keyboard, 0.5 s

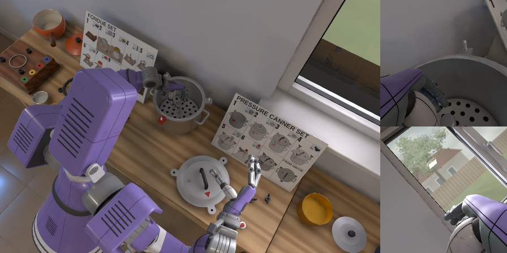R 161 823 283, -26 7 96, 92 -27 27, 96, tips 15 -12 123, 21 106 124, 4 106 125, -13 107 122. L 6 1213 726, 16 95 -29, -79 -5 -61, 38, tips 15 -20 124, 21 -73 125, 4 -73 125, -12 -74 122. Base. Camera 1335, 4 90 44, 100 -5 0

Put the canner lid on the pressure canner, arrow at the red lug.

L> r76 s4 x1
